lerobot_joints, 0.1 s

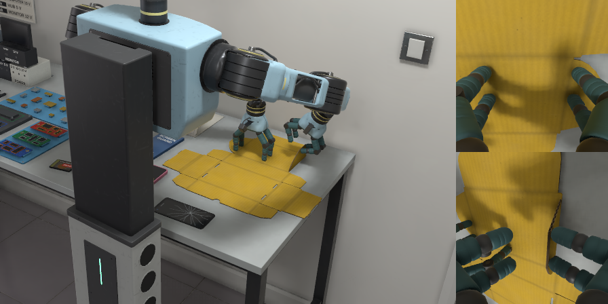R joints 67 25 -95 46 -66 59 -83, 570 -140 52, -2 45 -89, 4 -89 -45, 35, tips 19 -25 110, 19 26 110, -19 26 110, -19 -25 109. L joints 66 -7 -103 37 -98 66 141, 516 -11 16, 0 0 -100, -4 100 0, 89, tips 18 52 131, 19 -53 131, -19 -53 131, -19 53 131. Torso joints 792. Base. Camera -972 -871 986, 73 47 -50, 56 -83 5
{"right_j1.pos": 67.1, "right_j2.pos": 24.6, "right_j3.pos": -94.6, "right_j4.pos": 45.8, "right_j5.pos": -65.9, "right_j6.pos": 58.7, "right_j7.pos": -83.3, "right_grip.pos": 31, "right_thumb_x.pos": 18.6, "right_thumb_y.pos": -25.2, "right_thumb_z.pos": 109.6, "right_index_x.pos": 18.6, "right_index_y.pos": 25.6, "right_index_z.pos": 109.9, "right_middle_x.pos": -18.6, "right_middle_y.pos": 25.8, "right_middle_z.pos": 110.3, "right_ring_x.pos": -18.6, "right_ring_y.pos": -25.1, "right_ring_z.pos": 109.3, "left_j1.pos": 66.2, "left_j2.pos": -6.8, "left_j3.pos": -102.8, "left_j4.pos": 37.4, "left_j5.pos": -97.6, "left_j6.pos": 65.7, "left_j7.pos": 140.7, "left_grip.pos": 79, "left_thumb_x.pos": 18.2, "left_thumb_y.pos": 51.7, "left_thumb_z.pos": 131.2, "left_index_x.pos": 18.6, "left_index_y.pos": -53.1, "left_index_z.pos": 131.4, "left_middle_x.pos": -18.6, "left_middle_y.pos": -53.5, "left_middle_z.pos": 130.9, "left_ring_x.pos": -18.6, "left_ring_y.pos": 52.7, "left_ring_z.pos": 131.2, "t1.pos": 791.5, "forward.pos": 0.0, "left.pos": 0.0, "turn_left.pos": 0.0}

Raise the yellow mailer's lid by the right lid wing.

{"right_j1.pos": 64.8, "right_j2.pos": 24.1, "right_j3.pos": -92.7, "right_j4.pos": 38.7, "right_j5.pos": -64.1, "right_j6.pos": 60.6, "right_j7.pos": -90.6, "right_grip.pos": 31, "right_thumb_x.pos": 18.6, "right_thumb_y.pos": -25.3, "right_thumb_z.pos": 109.3, "right_index_x.pos": 18.6, "right_index_y.pos": 25.8, "right_index_z.pos": 109.2, "right_middle_x.pos": -18.6, "right_middle_y.pos": 26.6, "right_middle_z.pos": 110.9, "right_ring_x.pos": -18.6, "right_ring_y.pos": -25.9, "right_ring_z.pos": 109.2, "left_j1.pos": 65.2, "left_j2.pos": -8.1, "left_j3.pos": -103.0, "left_j4.pos": 35.0, "left_j5.pos": -97.7, "left_j6.pos": 64.9, "left_j7.pos": 139.8, "left_grip.pos": 84, "left_thumb_x.pos": 17.9, "left_thumb_y.pos": 51.2, "left_thumb_z.pos": 131.8, "left_index_x.pos": 18.6, "left_index_y.pos": -58.1, "left_index_z.pos": 131.1, "left_middle_x.pos": -18.6, "left_middle_y.pos": -52.9, "left_middle_z.pos": 131.0, "left_ring_x.pos": -18.6, "left_ring_y.pos": 49.9, "left_ring_z.pos": 132.1, "t1.pos": 790.8, "forward.pos": 0.0, "left.pos": 0.0, "turn_left.pos": 0.0}
